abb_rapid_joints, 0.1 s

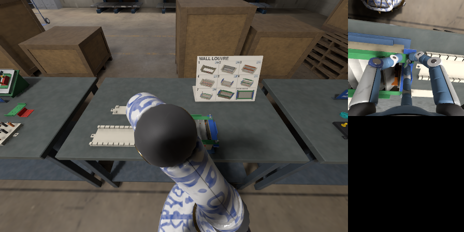R joints -74 27 -39 110 22 51 -43, 378 286 942, 0 1 -100, 41 91 1, 21, tips 0 -18 147, 16 6 146, -16 13 147. Torso joints 522. Base. Head 0 49. Camera 18 151 1544, 66 0 -75, 0 -100 0
MoveAbsJ [-73.5,26.9,-39.4,109.6,22.3,50.9,-43.0], vmax, fine, tool0;
g_MoveTo 21.3;
Set_thumb [0.0,-17.8,146.8];
Set_index [16.3,5.6,146.2];
Set_middle [-16.4,13.0,147.3];
Set_torso [522.3];
Set_base [0.0,0.0,0.0];
Set_head [0.1,48.7];

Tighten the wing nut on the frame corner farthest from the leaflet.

MoveAbsJ [-77.0,27.8,-43.6,109.9,24.7,51.5,-27.3], vmax, fine, tool0;
g_MoveTo 6.6;
Set_index [14.2,11.1,146.1];
Set_middle [-13.4,4.0,145.3];
